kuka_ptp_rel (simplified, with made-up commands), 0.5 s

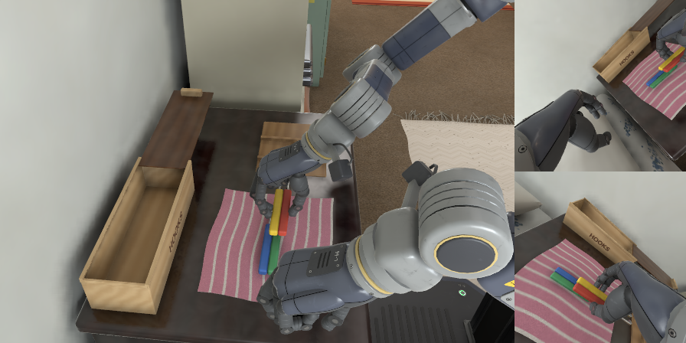R joints -2 43 -68 91 5 -94 70, 459 80 59, -1 -1 -100, 100 -1 -1, 25, tips 15 24 124, 24 65 125, 6 65 125, -10 43 56, -22 42 51. L joints 92 48 -70 119 57 -86 -3, 413 348 155, 0 0 -100, -98 20 0, 34, tips 15 -22 124, 24 -70 125, 6 -71 125, -10 -40 66, -21 -39 60. Torso joints 522. Base. Camera 443 651 626, 7 -76 -64, -100 -10 0

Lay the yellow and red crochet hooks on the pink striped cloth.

R: PTP_REL {A1 -8.67, A2 2.48, A3 2.31, A4 -10.79, A5 0.32, A6 4.55, A7 3.44}
R: GRIP(10.9)
L: PTP_REL {A1 -0.02, A2 -0.02, A3 -0.03, A4 0.07, A5 -0.07, A6 -0.02, A7 0.07}
L: GRIP(33.9)
